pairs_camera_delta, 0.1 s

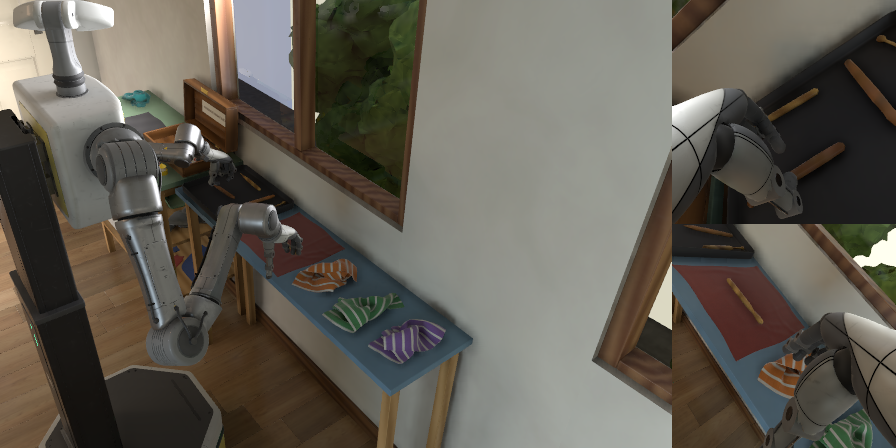R -156 101 1642, -3 83 56, 45 -49 75, 104, tips 9 -10 133, 25 112 135, 6 113 135, -11 113 131. L -405 -147 2153, -3 83 55, -73 36 -59, 13, tips 16 -30 123, 18 -72 124, 7 -47 80, -11 -43 71. Base. Camera 1137, 3 -83 -56

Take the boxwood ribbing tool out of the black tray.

R: thumb thumb_x=+0 thumb_y=+0 thumb_z=+0 index index_x=+0 index_y=+0 index_z=+0 middle middle_x=+0 middle_y=+0 middle_z=+0 ring ring_x=+0 ring_y=+0 ring_z=+0 | L: position x=-3 y=+7 z=+10 rotation rx=+0.1 ry=+0.0 rz=-0.1 grip=+1 thumb thumb_x=+0 thumb_y=+0 thumb_z=+0 index index_x=+0 index_y=+0 index_z=+0 middle middle_x=+0 middle_y=+0 middle_z=+0 ring ring_x=+0 ring_y=+0 ring_z=-1
